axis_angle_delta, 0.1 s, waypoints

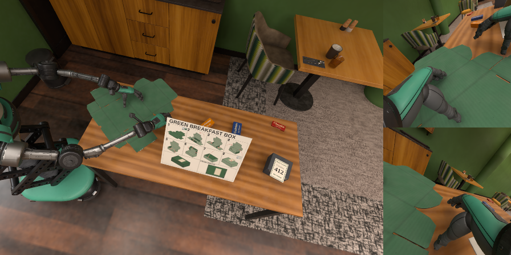R 787 -275 30, 28 23 -93, 92 20 32, 96, tips 14 -12 123, 21 106 124, 4 107 125, -13 107 121, -28 104 102. L 697 -59 17, 4 -31 -95, -100 6 -6, 96, tips 15 12 123, 21 -106 124, 4 -106 125, -12 -107 121, -28 -104 102. Base. Camera 566 -849 1065, 31 38 -87, 86 -51 9

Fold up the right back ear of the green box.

right position: 0.0 1.4 0.5; rotation: 0.44 -0.82 -0.36 1.1; thumb: 0.2 -0.1 0.0; index: 0.0 0.0 0.0; middle: 0.0 0.0 0.0
left position: -0.1 0.0 -0.8; rotation: -0.07 0.99 -0.08 0.5; thumb: 0.0 0.0 0.0; middle: 0.0 0.0 0.0; ring: 0.0 0.0 0.0
base: 0.1 0.0 0.0
